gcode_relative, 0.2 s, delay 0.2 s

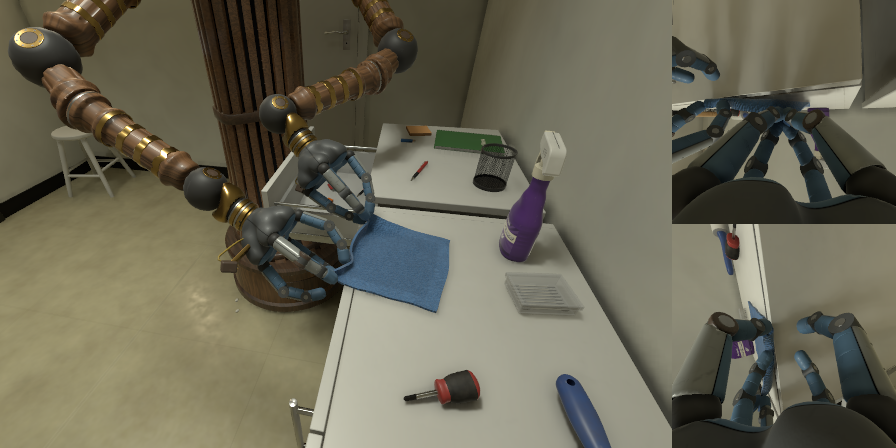R 820 -277 794, 77 48 -43, -63 44 -64, 56, tips 0 -37 179, 38 0 179, 0 38 179, -38 0 179. L 751 -148 842, 79 24 -56, -58 56 -58, 0, tips 0 8 180, 9 -1 182, -1 -12 180, -12 -5 178. Camera 1188 -504 1223, -67 45 -59, 56 83 -1

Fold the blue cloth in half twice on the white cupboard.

T1 G91 G1 X2.9 Y3.3 Z2.8 A-0.3 B0.3 C-0.5 S40.2
T1 M100 (thumb) 0.0 3.3 0.0
T1 M100 (index) -3.1 0.0 0.0
T1 M100 (middle) 0.0 -3.0 0.0
T1 M100 (ring) 3.1 0.0 0.0
T2 G91 G1 X0.0 Y0.0 Z0.0 A0.0 B0.0 C0.0 S0.0
